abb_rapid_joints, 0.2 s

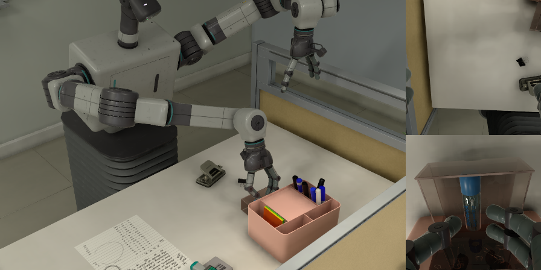R joints 120 4 -112 85 87 -69 -1, 698 67 819, 31 -3 -95, 12 99 0, 26, tips 0 -21 145, 12 22 146, -12 21 146. L joints 155 51 -124 82 -63 100 -66, 595 326 1080, 0 0 -100, 0 -100 0, 126, tips 0 75 145, 12 -74 147, -12 -74 147. Torso joints 129. Camera 1560 -889 1797, -66 55 -51, 65 76 -2
T_ROB_R: MoveAbsJ [119.9,3.9,-112.4,84.5,86.6,-68.8,-1.1], vmax, fine, tool0;
T_ROB_R: g_MoveTo 25.7;
T_ROB_R: Set_thumb [0.0,-21.3,144.6];
T_ROB_R: Set_index [11.5,21.7,146.2];
T_ROB_R: Set_middle [-11.5,21.4,146.1];
T_ROB_L: MoveAbsJ [155.4,51.4,-124.1,81.9,-63.0,100.2,-65.8], vmax, fine, tool0;
T_ROB_L: g_MoveTo 126.1;
T_ROB_L: Set_thumb [0.0,75.1,145.4];
T_ROB_L: Set_index [11.5,-74.1,146.5];
T_ROB_L: Set_middle [-11.5,-74.1,146.5];
Set_torso [129.0];

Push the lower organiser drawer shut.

T_ROB_R: MoveAbsJ [122.8,5.7,-113.3,93.0,83.7,-69.1,5.8], vmax, fine, tool0;
T_ROB_R: g_MoveTo 28.4;
T_ROB_R: Set_thumb [0.0,-23.3,145.6];
T_ROB_R: Set_index [11.5,22.1,146.1];
T_ROB_R: Set_middle [-11.5,22.9,146.1];
T_ROB_L: MoveAbsJ [155.2,51.3,-124.1,81.9,-63.0,100.1,-65.9], vmax, fine, tool0;
